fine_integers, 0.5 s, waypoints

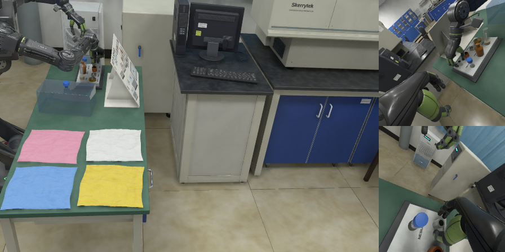R 522 71 865, -1 0 -100, 49 87 0, 35, tips 15 22 125, 24 71 126, 6 72 125, -10 41 62, -22 40 56. L 448 258 983, 0 0 -100, -80 59 0, 42, tips 15 -18 124, 24 -75 125, 6 -76 125, -10 -40 66, -21 -40 59. Base. Camera 217 -2219 1918, 33 77 -55, 94 -34 9
52234,7146,86534,-7862,-30289,-3,3510,1521,2159,12471,2384,7150,12556,613,7187,12550,-981,4101,6174,-2166,3981,5637,44815,25786,98251,14155,-28015,59,4221,1494,-1810,12419,2391,-7508,12521,580,-7554,12515,-972,-4026,6566,-2148,-3951,5949,0,0,0

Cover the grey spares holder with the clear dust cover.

52234,7146,87134,-7862,-30289,-5,3495,1526,2177,12473,2414,7186,12546,612,7187,12551,-977,3987,6588,-2117,3942,5900,44826,25813,98243,14165,-28034,57,4263,1465,-1801,12398,2387,-7468,12518,577,-7559,12511,-976,-4021,6553,-2136,-3958,5877,8,4,4
